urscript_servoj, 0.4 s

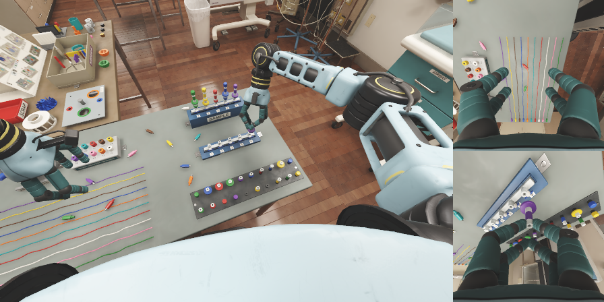R joints 76 32 -84 67 -77 97 -22, 488 -167 123, -41 20 -89, -54 -84 6, 4, tips 19 -8 129, 19 12 130, -19 5 130, -19 -5 130. L joints 81 91 -67 139 -79 99 -121, 315 304 253, 0 0 -100, -98 -19 0, 61, tips 18 38 131, 19 -39 131, -19 -38 131, -19 38 131. Torso joints 776. Base. Head -10 60. Camera 120 -10 609, 49 -9 -87, -17 -98 0
servoj([1.3307, 0.5638, -1.4727, 1.1647, -1.3404, 1.6960, -0.3863]) # right
rq_move(246) # right
set_thumb([0.019, -0.008, 0.129]) # right
set_index([0.019, 0.012, 0.130]) # right
set_middle([-0.019, 0.005, 0.130]) # right
set_ring([-0.019, -0.005, 0.130]) # right
servoj([1.4105, 1.5915, -1.1675, 2.4271, -1.3837, 1.7218, -2.1044]) # left
rq_move(116) # left
set_thumb([0.018, 0.038, 0.131]) # left
set_index([0.019, -0.039, 0.131]) # left
set_middle([-0.019, -0.038, 0.131]) # left
set_ring([-0.019, 0.038, 0.131]) # left
set_torso([0.776])
set_base([0.000, 0.000, 0.0000])
set_head([-0.1734, 1.0502])

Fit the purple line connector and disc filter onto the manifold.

servoj([1.3254, 0.5261, -1.4808, 1.0987, -1.3601, 1.6866, -0.4311]) # right
rq_move(255) # right
set_thumb([0.019, 0.016, 0.114]) # right
set_index([0.019, -0.026, 0.102]) # right
set_middle([-0.019, -0.031, 0.100]) # right
set_ring([-0.019, 0.031, 0.100]) # right
servoj([1.4102, 1.5921, -1.1679, 2.4263, -1.3830, 1.7210, -2.1058]) # left
set_index([0.019, -0.038, 0.131]) # left
set_middle([-0.019, -0.039, 0.131]) # left
